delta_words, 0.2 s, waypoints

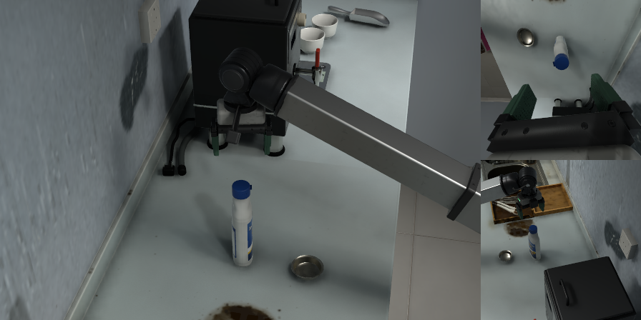R -18 1006 1332, -1 100 0, -100 -1 -3, 94. Camera 1330, -1 62 79, 100 2 0

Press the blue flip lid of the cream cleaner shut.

R down 1 tipaway 0
